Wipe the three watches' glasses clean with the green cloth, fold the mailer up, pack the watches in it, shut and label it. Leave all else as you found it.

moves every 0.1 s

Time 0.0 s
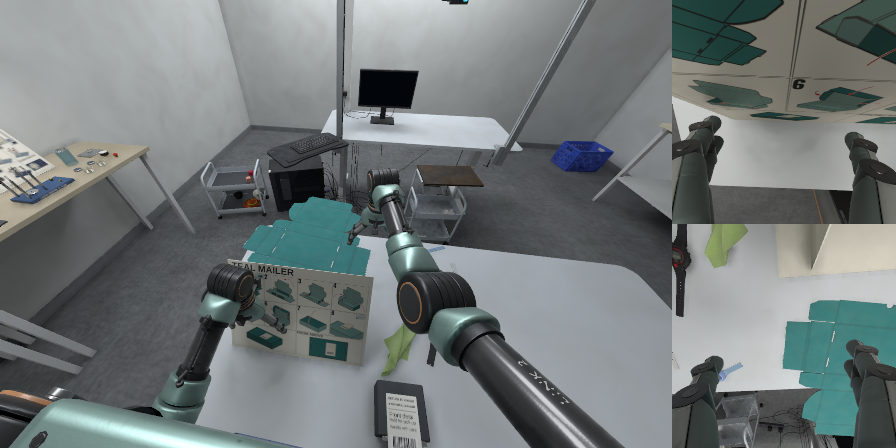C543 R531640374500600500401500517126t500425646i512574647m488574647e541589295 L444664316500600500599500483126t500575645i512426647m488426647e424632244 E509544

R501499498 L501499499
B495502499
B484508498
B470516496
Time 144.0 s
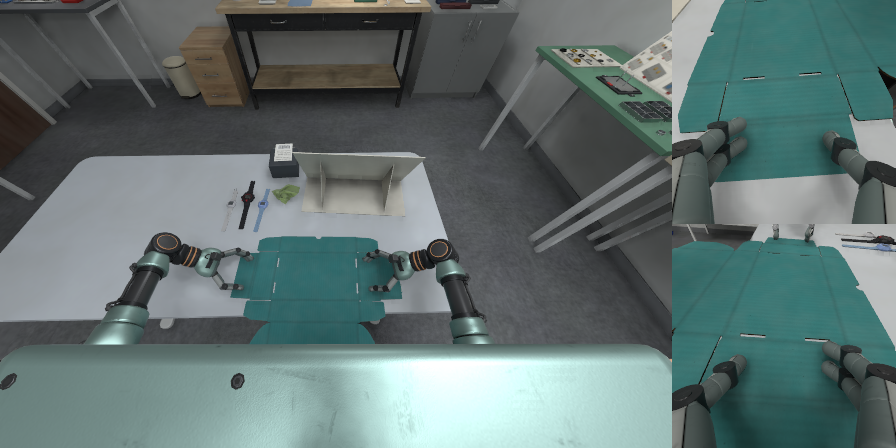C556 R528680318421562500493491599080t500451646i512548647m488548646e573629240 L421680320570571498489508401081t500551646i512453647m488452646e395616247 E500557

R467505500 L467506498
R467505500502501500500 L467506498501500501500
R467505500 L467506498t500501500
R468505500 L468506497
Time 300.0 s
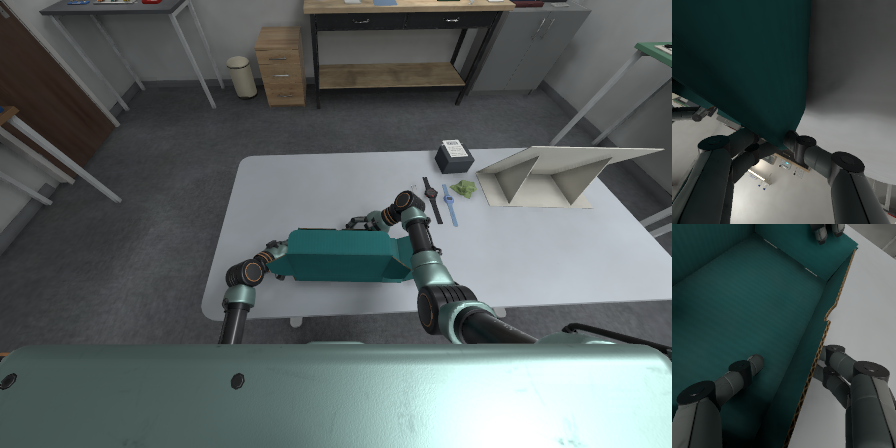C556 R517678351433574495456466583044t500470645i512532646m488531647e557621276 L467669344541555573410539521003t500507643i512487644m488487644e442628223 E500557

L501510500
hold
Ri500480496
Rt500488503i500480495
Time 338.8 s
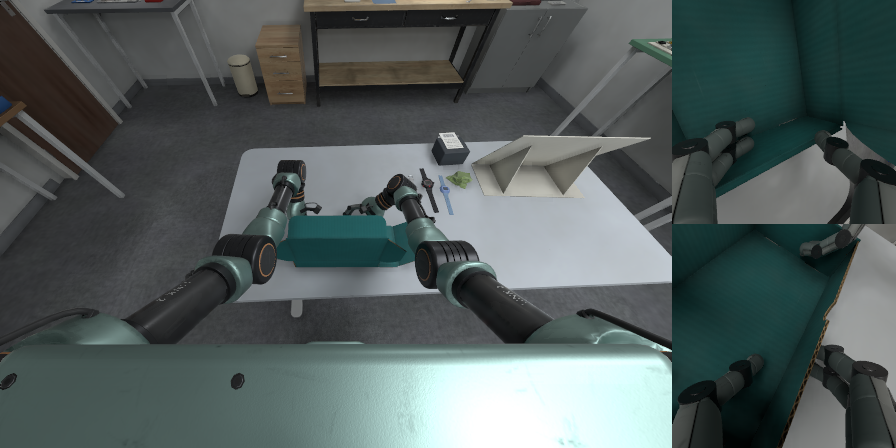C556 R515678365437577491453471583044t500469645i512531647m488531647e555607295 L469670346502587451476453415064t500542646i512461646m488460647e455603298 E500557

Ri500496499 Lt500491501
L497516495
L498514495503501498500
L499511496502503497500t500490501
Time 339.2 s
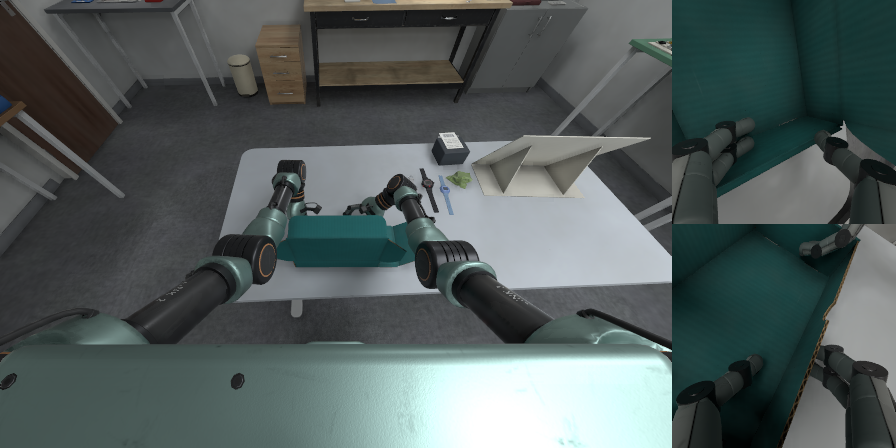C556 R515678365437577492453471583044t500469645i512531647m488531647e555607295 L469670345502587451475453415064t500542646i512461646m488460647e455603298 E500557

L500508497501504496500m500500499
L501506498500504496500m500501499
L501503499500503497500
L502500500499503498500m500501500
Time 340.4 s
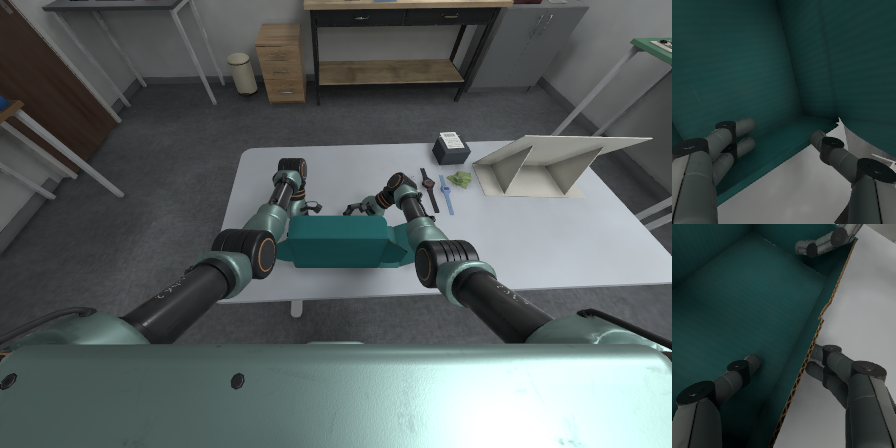C557 R516677364437577490453472584046t500466646i512528646m488531647e555606294 L471669344503585447467451419059t500537645i512461646m488461646e456601298 E500557

Rt500497501i500501501 Lt500502500
Rt500498501i500503501 Lt500502500
R501502497t500499500 L500499498t500502500
R501506496502500500500t500499500 L500497498499501500500t500502500
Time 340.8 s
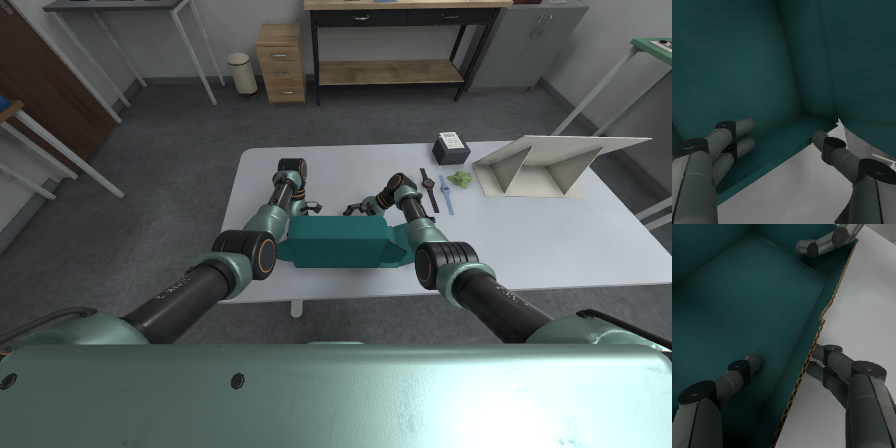C557 R516678364437577491453471584046t500467646i512530647m488531647e555607293 L471668344503585447467451419061t500539645i512461646m488461646e456601298 E500557

R502510494503500500500 L500496497499501499500
R502510494503500500500t500498500
L500499499
Ri500497499
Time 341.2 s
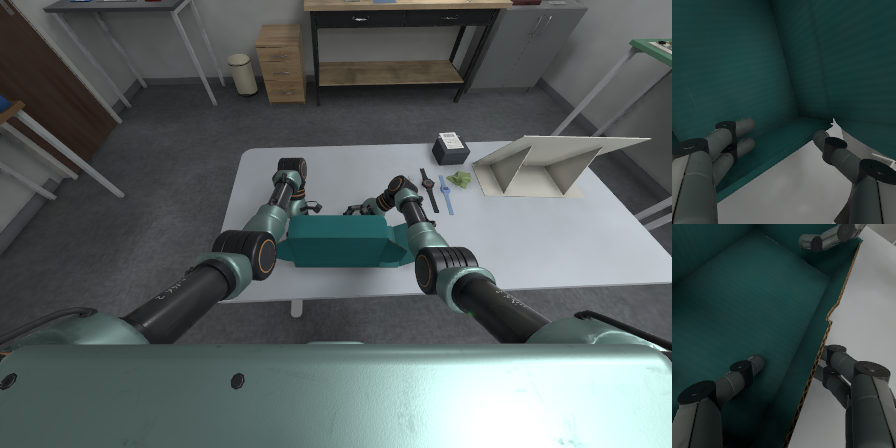C556 R516678363437577493453470583044t500471645i512534647m488531647e556609292 L471667344503585447466451420062t500540645i512461646m488461646e456601299 E500557

Ri500496499
L500499500499500499500t500497500i500503500m500503500
Rt500494502i500495499 L500491505500500493500t500494500i500505500m500505500
L500484512500500486500t500498500i500502500m500503500
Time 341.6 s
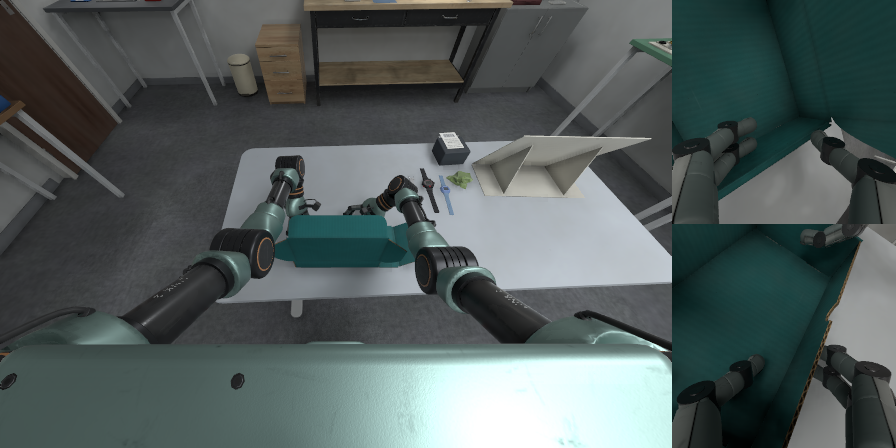C556 R516678363437577492453470583044t500471644i512533647m488531647e555609292 L471665345508584447463453420055t500536645i512464646m488464647e455601299 E500557

Rt500493502i500494499 L500480516500500482500t500493499i500506499m500506499
L499480515500499481500t500496500i500504500m500504500
Ri500493499 L496485512502497483500t500496500i500505500m500505500
L492491509504493486500t500496501i500504501m500504501
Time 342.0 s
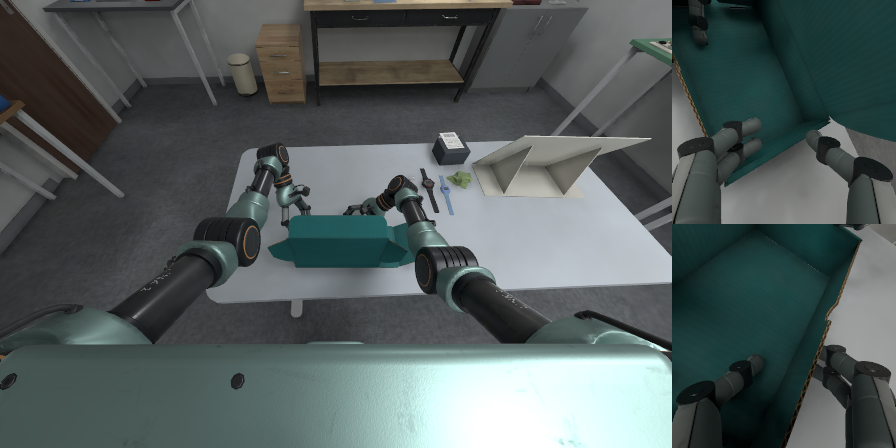C556 R516678363437577492453470583044t500470645i512532646m488531647e556609292 L471658351530580448454464418046t500532645i512469646m488469646e448597303 E500557

Rt500493503 L487499507505488490500t500497500i500502500m500502500
Rt500492503i500493500 L483505505506485492500t500487497i500510498m500510498
L480506503507484493500t500496499i500504499m500504499
Ri500492499 L478504500508484493500t500502501i500500501m500500501
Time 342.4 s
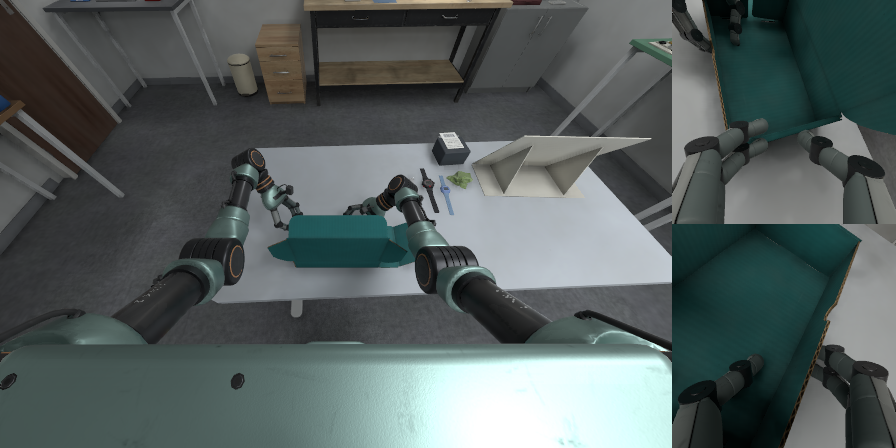C556 R516678364437577492453470583044t500469646i512532647m488531647e556609292 L464659354548580464469477408032t500524644i512475645m488475645e439606297 E500557

L478501497509484493500m500497501
L477499494509485493500
L477494490509485492500i500499500
L479490486508486491500
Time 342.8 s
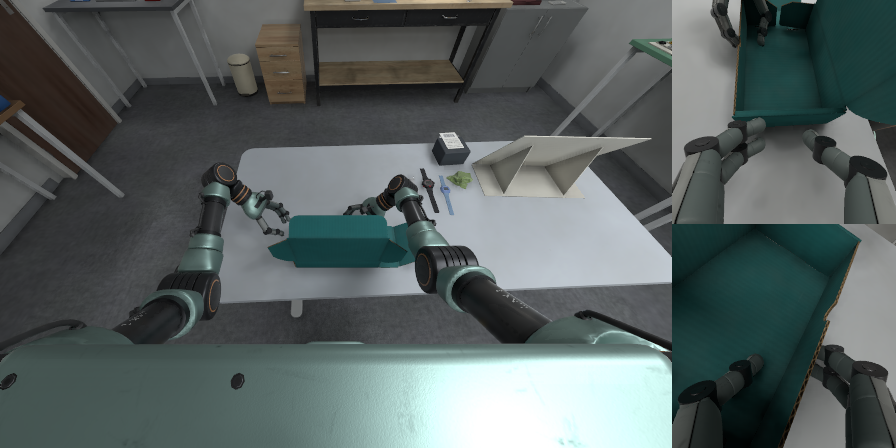C556 R516678364437577492453470583044t500469646i512531647m488531647e556608293 L455658351562577486488492401039t500529646i512472647m488472646e426616282 E500557

Ri500492498 L480486479508488489500
L481484472507490488500
Rt500492501 L481486466504495485500
L480489464501498482500
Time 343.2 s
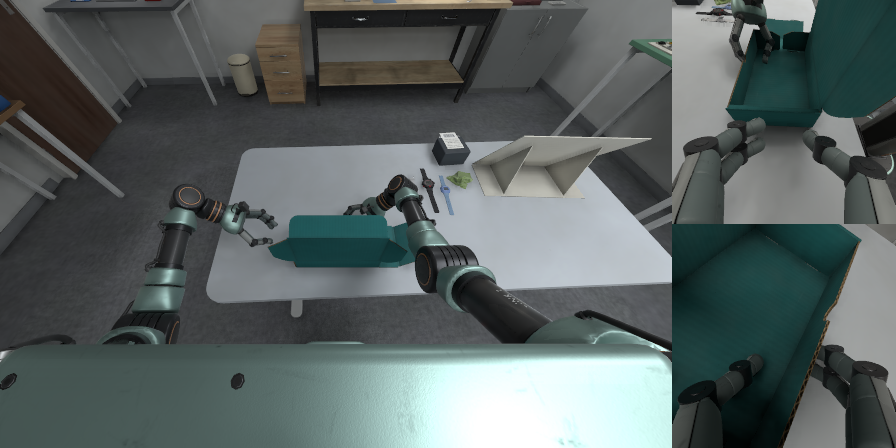C556 R516678364437577492453470583044t500469646i512531647m488531647e556608293 L448652342574568500499501400039t500529646i512472647m488472646e409620263 E500557

L481492463499500480500
L485493462499500481500
Rt500493502 L497495458500500487500
L509497453
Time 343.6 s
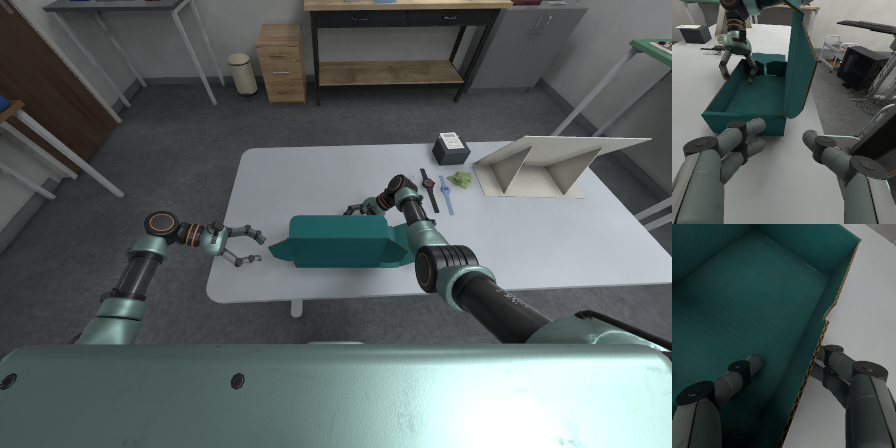C556 R517678364437577492453470583045t500469645i512530647m488531647e556608293 L444649323588548500500500400039t500529646i512472647m488472646e395615247 E500557

L521500454500500498500
L527501462
Rt500493502 L532501477
L533500493
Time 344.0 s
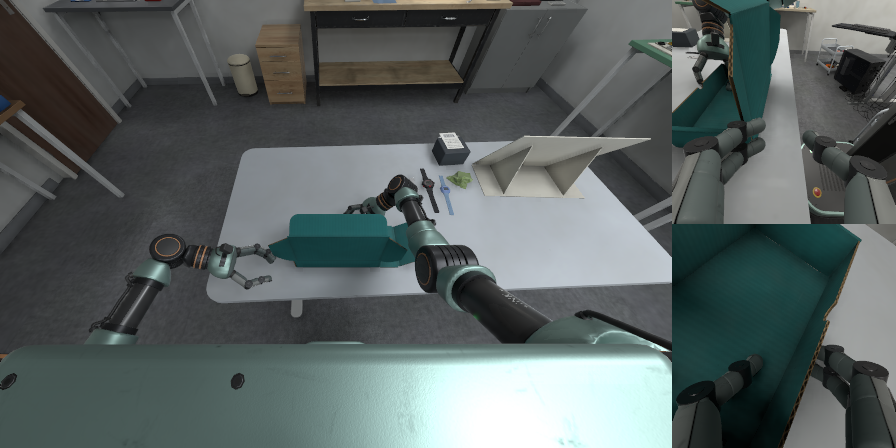C556 R516678364437577493453470583044t500469645i512531647m488531647e556608293 L453649311588547500500500400039t500529646i512473647m488472646e393614232 E500557

L520499508
Rt500494502 L506499516
L499499521i500497501
Rt500495502i500497499 L500500522i500496501
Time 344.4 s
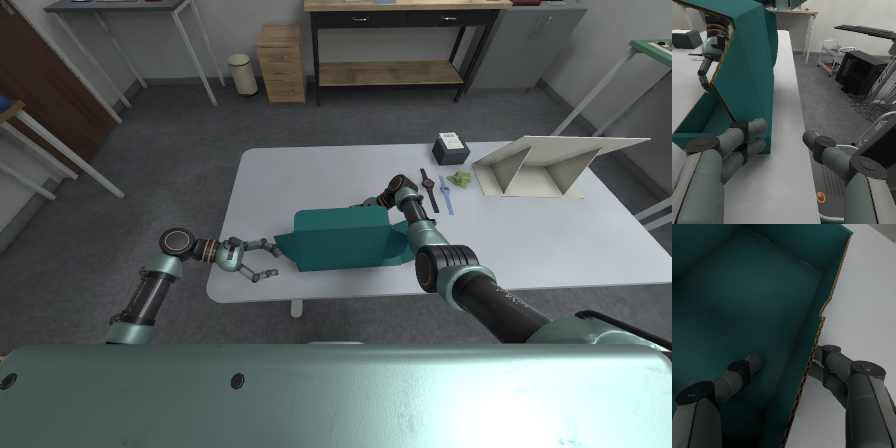C556 R517678364437578492453470583044t500468645i512527646m488531647e556608293 L456649316589547500500500400038t500529646i512474646m488472646e398618236 E500557

L503500520i500496501
Ri500498500 L505500519
Ri500499500 L508500518i500495500
Rt500495502 L511499517
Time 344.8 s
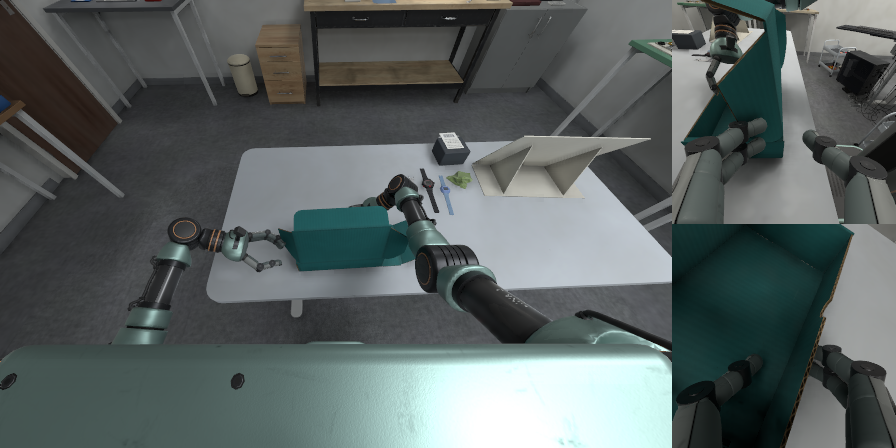C556 R517678364437578492453470583044t500468645i512528646m488531647e556608293 L459649323588547500500500400039t500529646i512474646m488472646e404621244 E500557

Ri500499500 L515499515
L517499513i500495501
Rt500496502i500499500 L517500509i500494501
Ri500500499 L516499506t500499500i500496501
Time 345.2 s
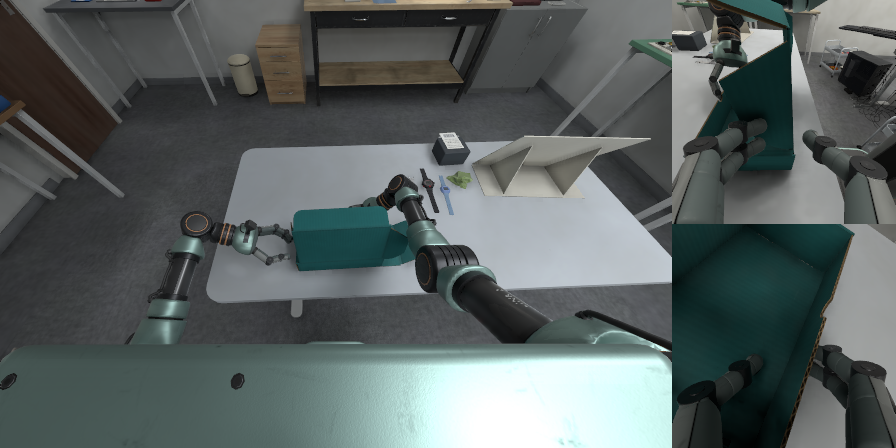C556 R517678364437578492453470583044t500469646i512529646m488531647e556608293 L464649327588547500500500400038t500529646i512474646m488472646e411624248 E500557

Ri500501500 L515500504t500495499i500500501m500503500
L514500503t500491498i500504500m500506499
Rt500495501 L514500502t500483495i500511498m500513497
L513500501t500482494i500514497m500515496
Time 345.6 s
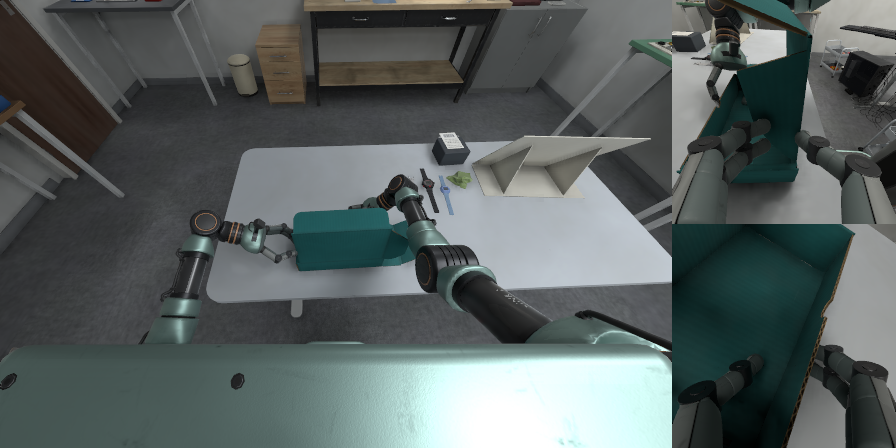C556 R517678364437578492453471583044t500469645i512530646m488531647e556608293 L470649328588547499499500400021t500518643i512479645m488481645e416626249 E500557

L513500500t500484494i500514496m500513496
R498509498502500501500 L514499500t500492497i500508498m500504499
Ri500501500 L515499500t500491498i500507499m500503500
L514499500t500491497i500507498m500502500
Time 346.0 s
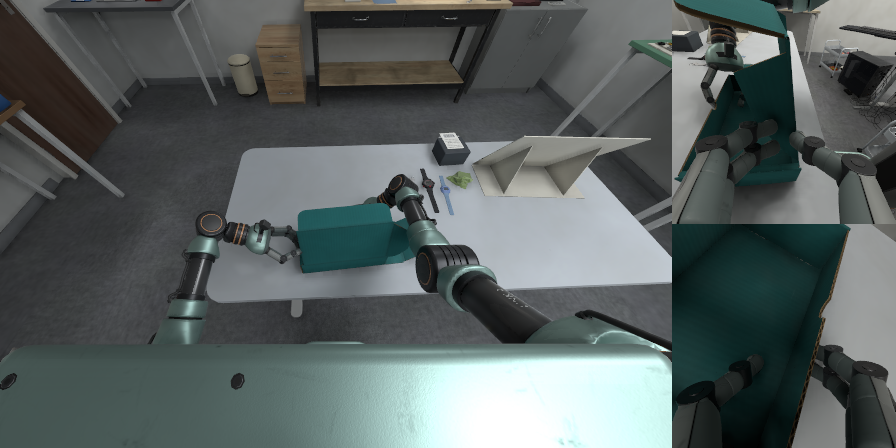C556 R518678364438578492452470582043t500470645i512530646m488531647e556608293 L473649327588547499499499400010t500514642i512485644m488489643e420627249 E500557

R497509497 L512499499t500489496i500507498m500503499
L512499498t500489496i500508497m500503499
L513499498t500489496
Rt500494502 L512499498t500494498i500505499m500499501
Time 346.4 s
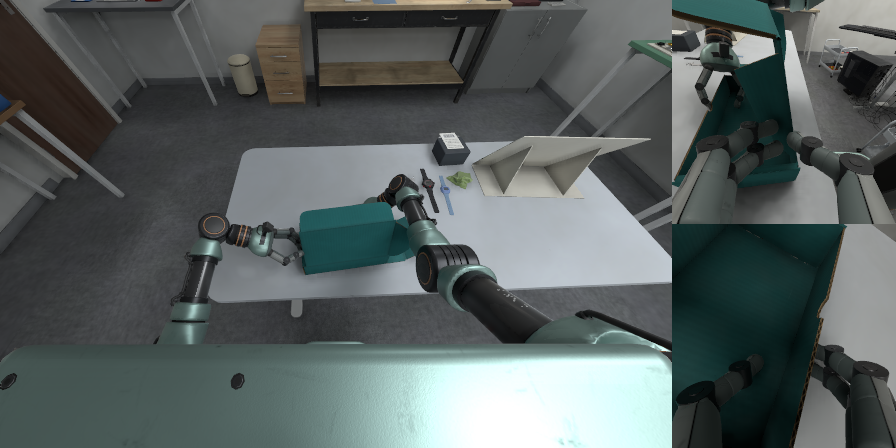C556 R518678364438578493452470582044t500469645i512530646m488531647e557608294 L475649325588548499499499400005t500511641i512486644m488492642e422627247 E500557

L511499498t500499500i500501500m500495502
Rt500494503 L510499499t500503502i500498501m500492503
Lt500506503i500496502m500491503
L507498502
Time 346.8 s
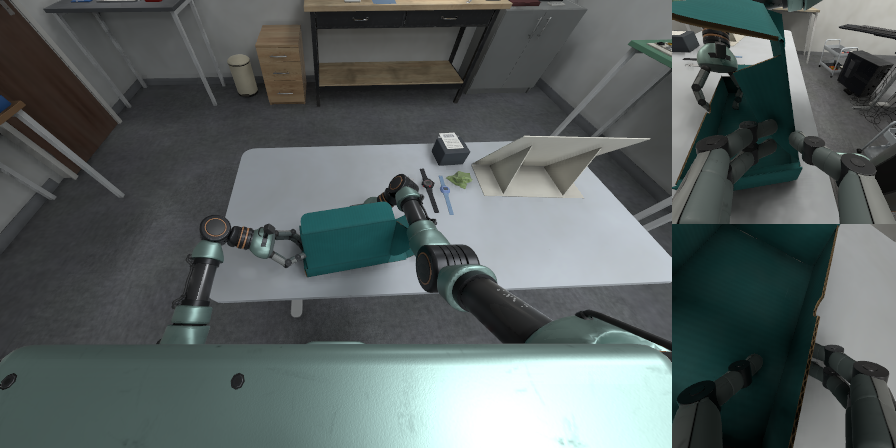C556 R518678364438578492452470582045t500468646i512530646m488531647e556608294 L476649324588548499499500400013t500515642i512484645m488484645e422628246 E500557

L504498503t500506502i500494501m500494501
L502498504t500510503i500491501m500492501
L500498505t500513503i500490501m500490501
Rt500496501 L499498505t500512503i500491502
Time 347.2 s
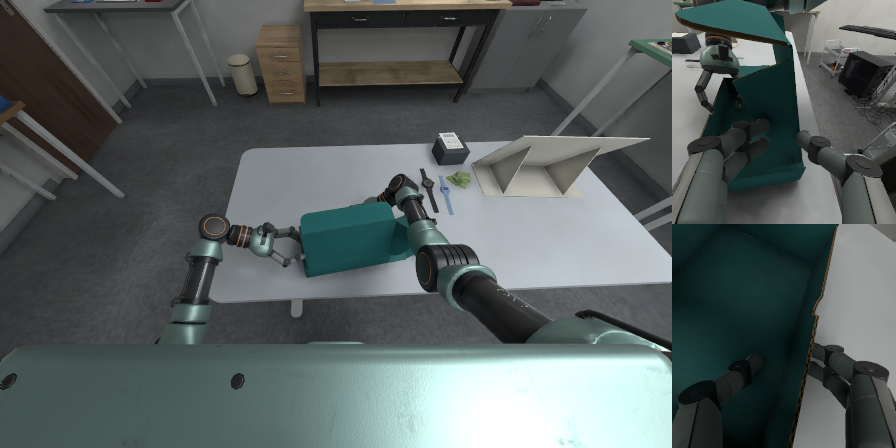C556 R517678364438578492452470583045t500468646i512530646m488531647e556608294 L475649325588547499499500400028t500522644i512477646m488476646e421628247 E500557

L497498504t500510502i500493501
L494498504t500506501i500495501
L486497505t500501500i500496500
L478497506
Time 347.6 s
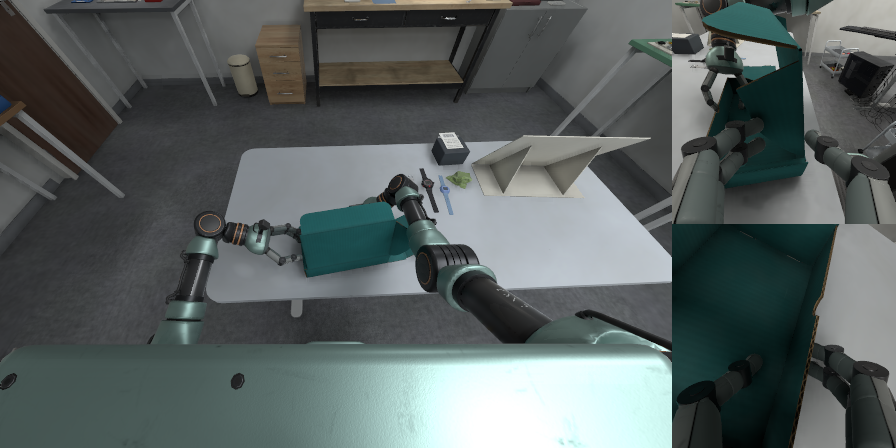C556 R517678364438578492452470583045t500468646i512530646m488531647e556608294 L473648327588547500499500400043t500531646i512471647m488472647e418627248 E500557

Rt500497501 L473496506t500498499i500499500
L472496506
L472496506t500499500i500502500
L475496505
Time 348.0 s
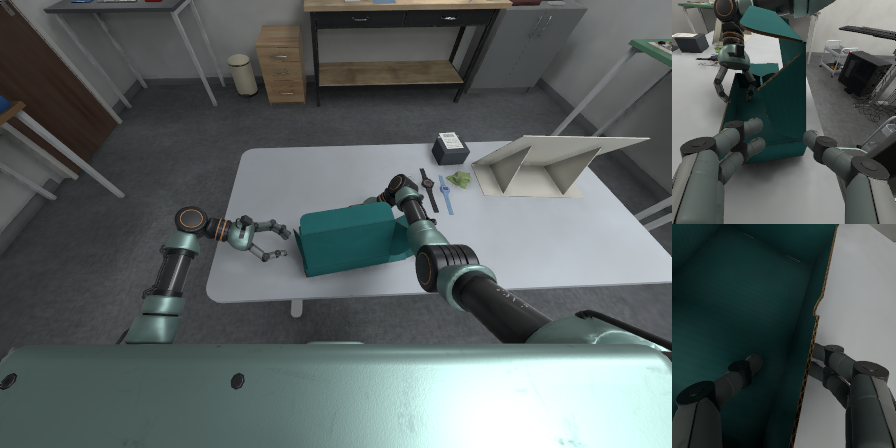C556 R517678364438578492452470583045t500468645i512530646m488531647e556608294 L462646329588547500500500400041t500529645i512470647m488472647e408623250 E500557

L484498504i500502500
L493499502
hold
Rt500497501
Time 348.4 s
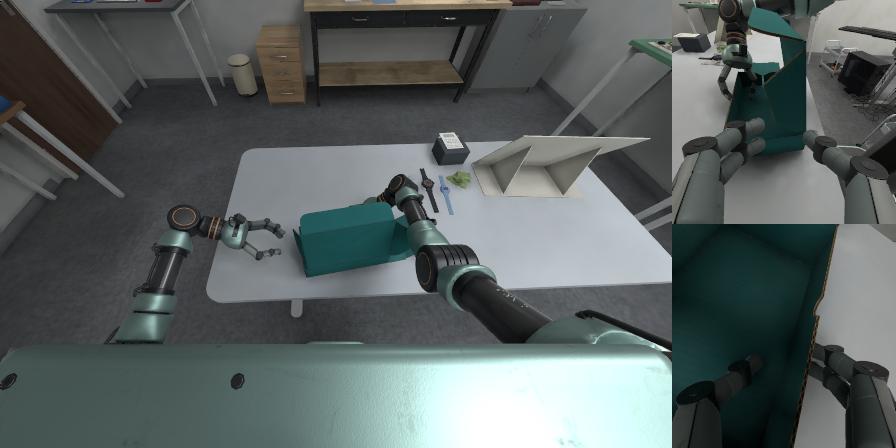C556 R517678364438578492452470583045t500468645i512531646m488531647e556608294 L457645329588547500500500400040t500529646i512472647m488472647e405621251 E500557

L501502499t500503500i500497500m500497500
R497510497 L506504490500496500500
R498510497 L511507480500491500500i500498500
R499510497t500498502 L514508474500488500500
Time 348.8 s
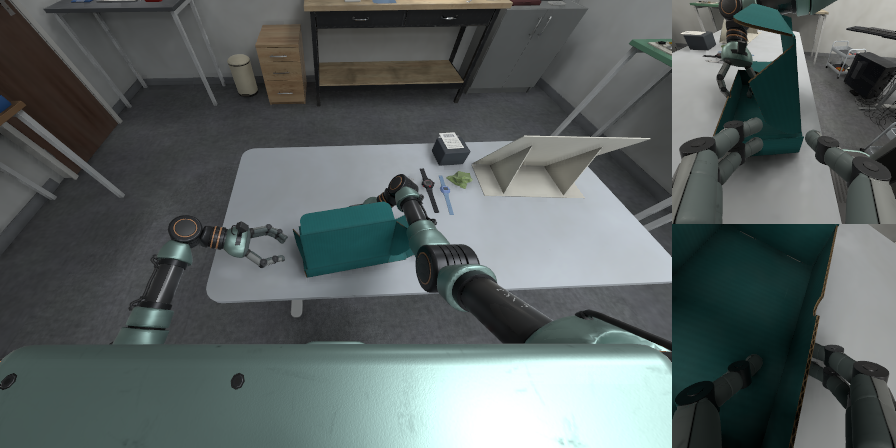C556 R517678364437578492452470583045t500468645i512531646m488531647e556608294 L460647324588547507507500400045t500532646i512469647m488470647e404621244 E500557

L516508475500489500500
R500510498 L519506484500492499500
R500511498 L521503496500496499500
L517502505
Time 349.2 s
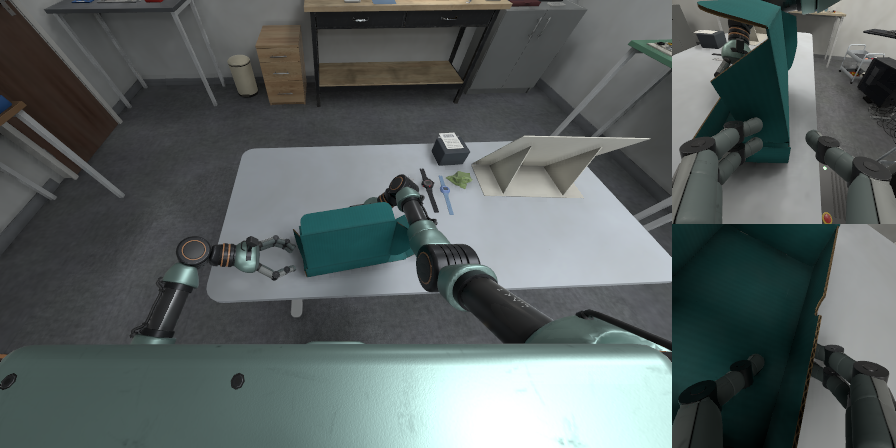C556 R518678364437577492452470583043t500470645i512531646m488531647e556608294 L468649319587547515517501401046t500532646i512469647m488469647e407622232 E500557

L513501509
Rt500495502 L509500511
L510500510
L511501509
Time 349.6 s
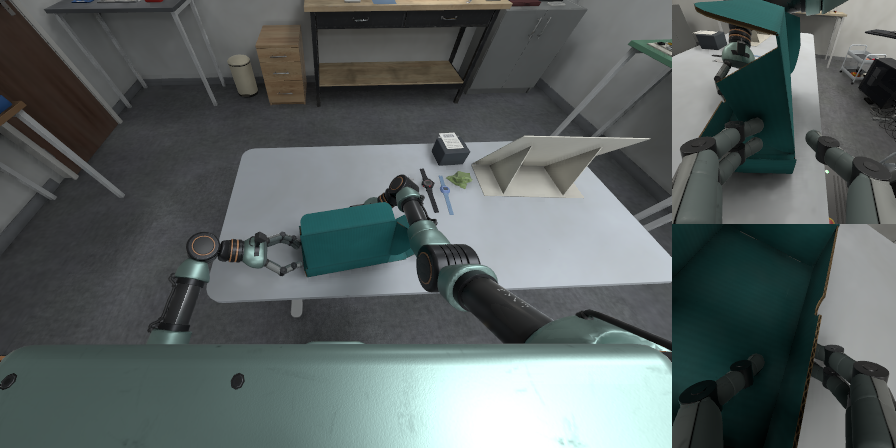C556 R518678364437577492453470583043t500470646i512531646m488531647e556608294 L472649322587546515517500401045t500532646i512470646m488469647e414625234 E500557

L513501508t500499500i500500501
Rt500494501 L513500507t500495499i500503500m500503500
L514500507t500490498i500507499m500508499
L513500505t500481494i500514496m500515496
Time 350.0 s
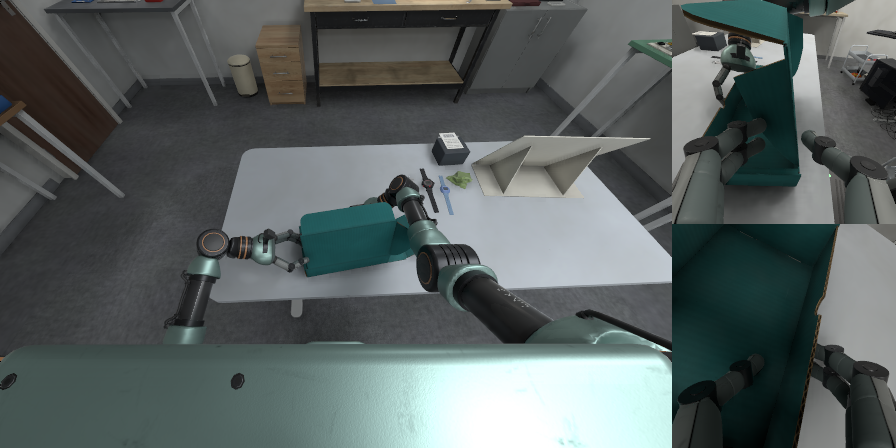C556 R518678364437577492453470583043t500470645i512531646m488531647e556608294 L477649324587547515517500401037t500527645i512473646m488472646e421628236 E500557

L513501504t500480494i500516496m500517496
Rt500494502 L511501503t500490497i500510498m500509498
L511500503t500490498i500511498m500507499
Rt500493502 L511500503t500490497i500510498m500505499
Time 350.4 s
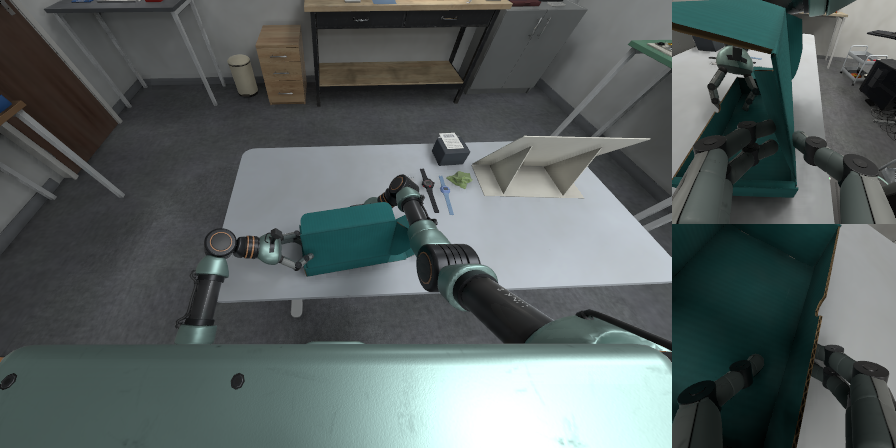C556 R518678365437578492453470583043t500470645i512531646m488531647e557608294 L481649324587547515517500401011t500515642i512485644m488488643e426629237 E500557

L511500502t500488497i500509498m500506499
L510500501t500488496i500508499m500506499
L510500501500499500500t500488496i500507499m500506499
Rt500492502 L509501500t500488496i500509498m500506499
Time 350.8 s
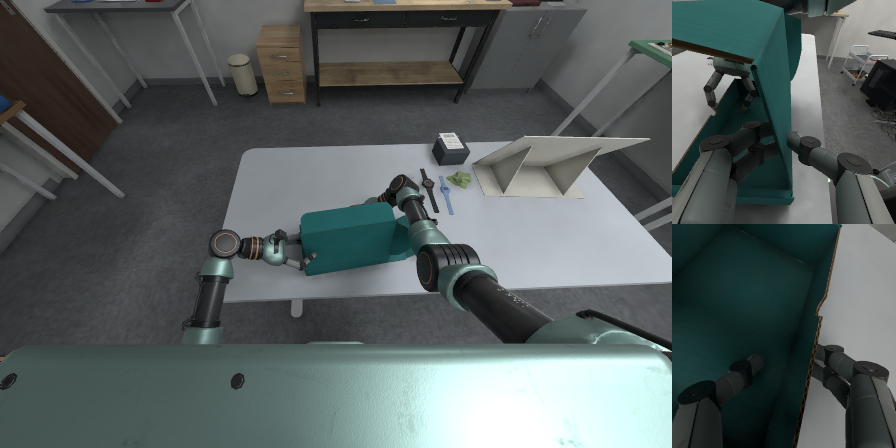C556 R518678365437578493452470583043t500470645i512531646m488531647e557608294 L484649323587547515517500402002t500509641i512488644m488492642e430629236 E500557

L509501500t500488496i500512496m500507498
L510501499i500514496m500508497
L510501500t500487494i500515495m500509497
Rt500492502 L510501500t500486493m500510496
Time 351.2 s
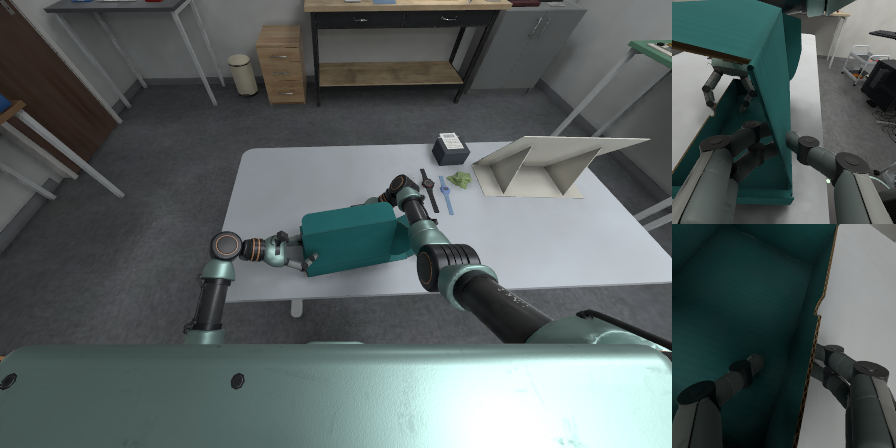C556 R518678365438578493452470583044t500470645i512531646m488531647e557608294 L485649322587547516518500402002t500508641i512487644m488492643e431629235 E500557

Lt500485493i500516494
Rt500492502 Lm500511496
Lt500485492i500517493
Lt500485493i500516494m500510496
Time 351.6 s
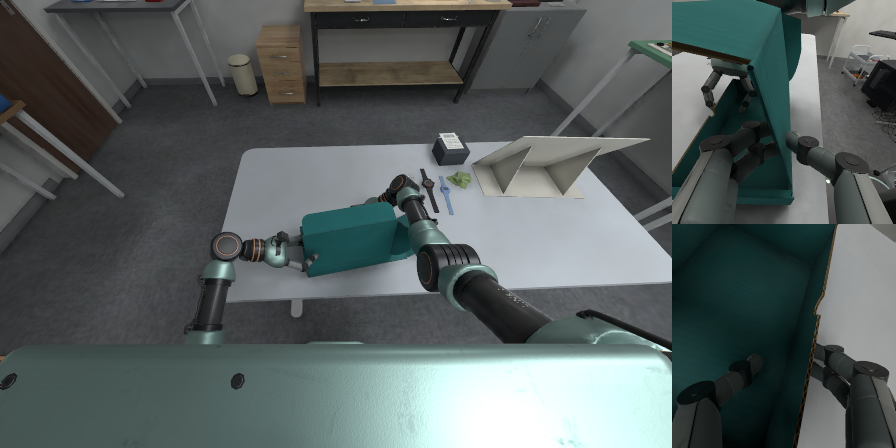C556 R518678365438578493452470583044t500469645i512531646m488531647e557608294 L485649322587547516518500402001t500508641i512487644m488492643e432629234 E500557

Rt500492502 Lt500486493
hold
Li500515494m500509496
Lt500487494i500515495
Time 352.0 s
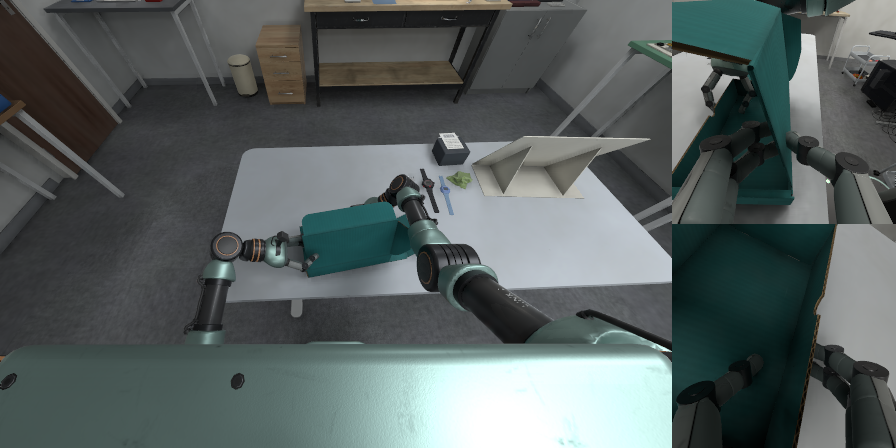C556 R518678365438578493452470583044t500469645i512531646m488531647e557608294 L485649322587547516518500402001t500508641i512487644m488492643e432629234 E500557

hold
Lt500490495i500511496m500507497
L505500503t500497499i500504499m500502500
L503500503t500501500i500499500m500499500
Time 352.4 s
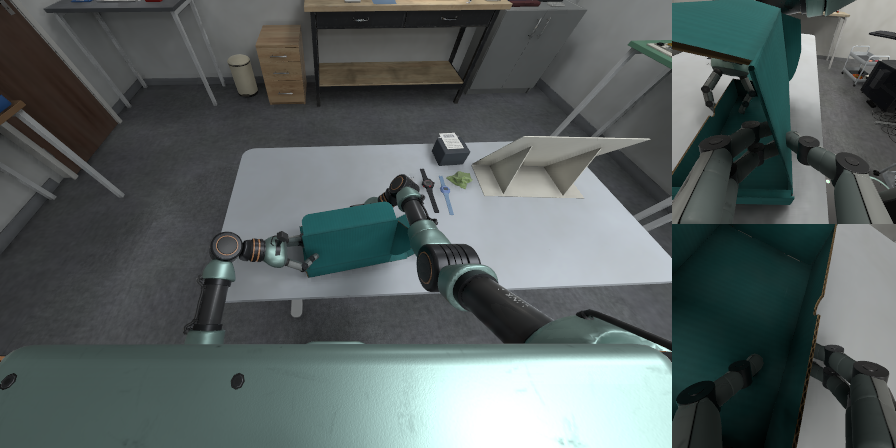C556 R518678365438578493452470583044t500469645i512531646m488531647e557608294 L485649322587547516518500402003t500509641i512487645m488492643e431629234 E500557

L501499504t500502500i500498500m500498500
L498499504t500503500i500497500m500497500
L496499503t500503500i500496500m500496500
L495499503t500513502i500488501m500485502
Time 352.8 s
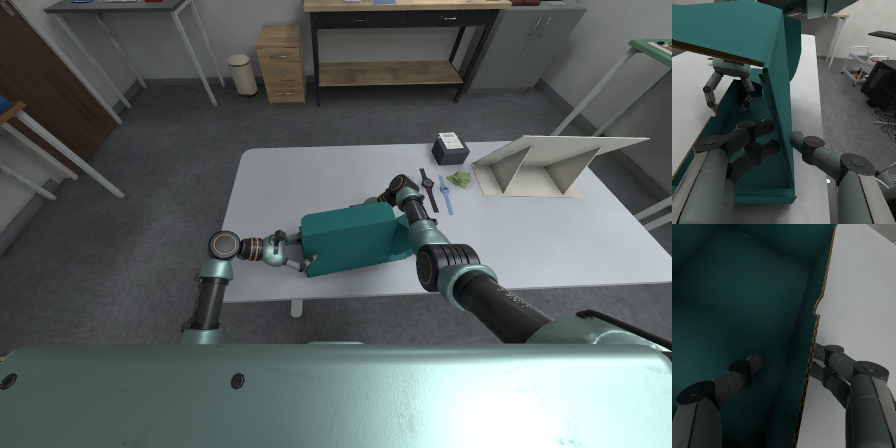C556 R517678365437577492453470583044t500469645i512531646m488531647e556608294 L483648323587547516518500402013t500515642i512481645m488488643e429629235 E500557

Rt500492503 L494498503t500517503i500487501m500485503
L492498503i500487501
L486498503t500506501i500491500m500494501
R499511497t500492502 L478497504i500495500m500497500
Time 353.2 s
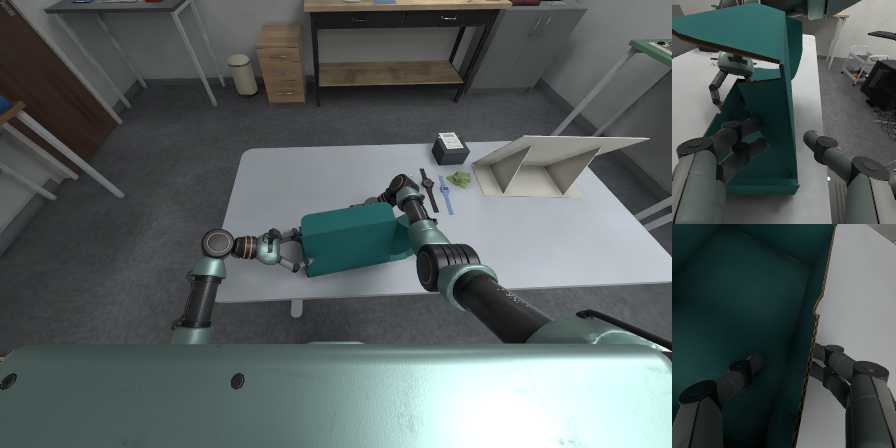C556 R518678365437577492453470583044t500469646i512531646m488531647e556608294 L479647323587547516518500402042t500529645i512466646m488474646e424628236 E500557

L473496504m500498500
L472496504i500503500
Rt500492501 L473496505t500500501i500506501
L475496505i500506500
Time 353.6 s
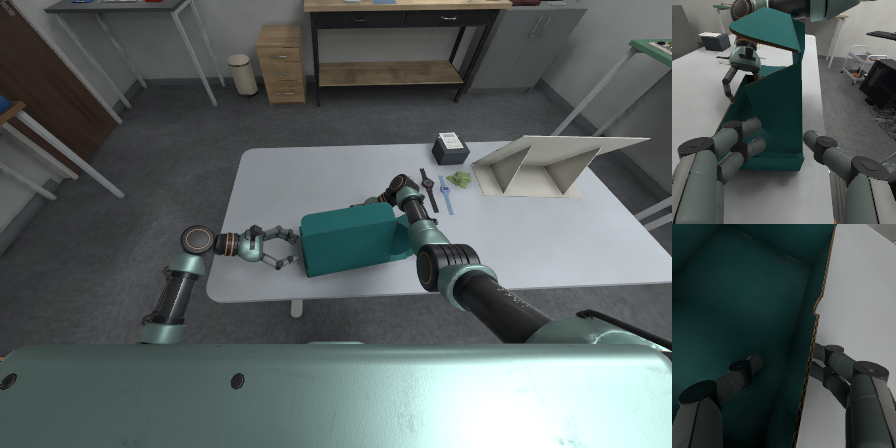C556 R518678365437577492453470583044t500469646i512531646m488531647e556608294 L468645325587547516517500402041t500529645i512469647m488473646e411624237 E500557

L484497504i500504500
L494499502
hold
hold
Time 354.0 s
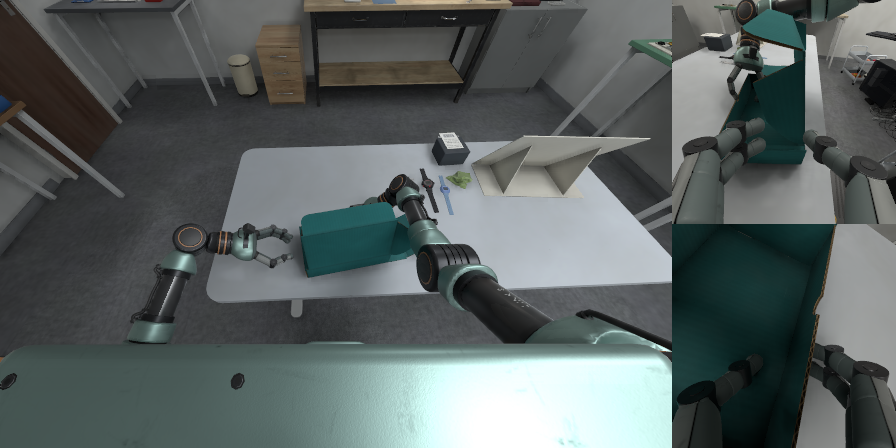C556 R518678365437577493453470583044t500469645i512531646m488531647e556608294 L465645325587547516518500402040t500529646i512472647m488473646e406622238 E500557

hold
Rt500493501 L500501501
L500502501
hold
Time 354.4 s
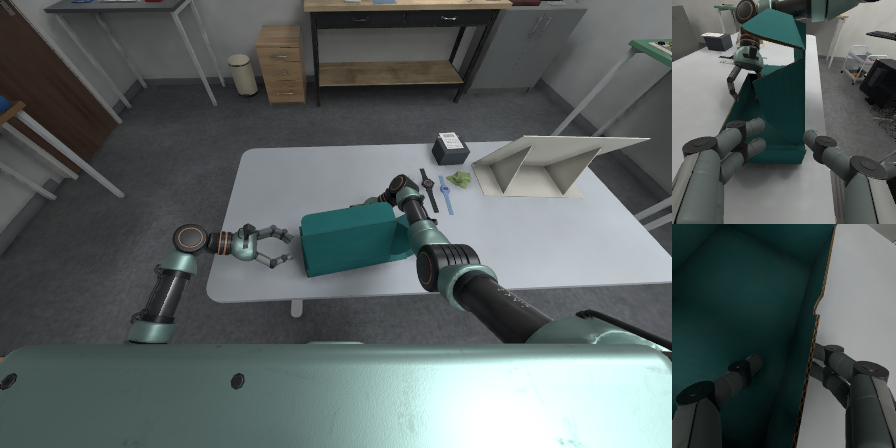C556 R518678364437577493453470583044t500469645i512531646m488531647e556608294 L465645325587547516518500402040t500529646i512472647m488473646e406622238 E500557

hold
Rt500493502
hold
L499501505t500502500i500498500m500497501
